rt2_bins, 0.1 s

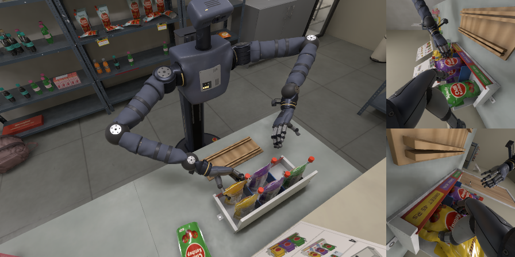R 603 -180 917, 93 6 -36, -10 99 -8, 52, tips 22 14 125, 21 83 125, 4 79 125, -13 87 122, -27 98 105. L 548 138 991, 77 0 -64, 0 100 0, 96, tips 15 19 118, 21 -112 122, 4 -113 121, -13 -114 118, -28 -112 97. Base. Camera 806 -442 1658, -60 28 -75, 47 88 -5

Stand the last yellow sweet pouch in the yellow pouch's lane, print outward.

0 128 128 127 128 128 128 156 128 128 128 128 128 128 128 128 128 128 128 128 128 128 128 128 128 128 128 128 128 0 128 128 128 128 128 128 128 128 128 128 128 128 128 128 128 128 128 128
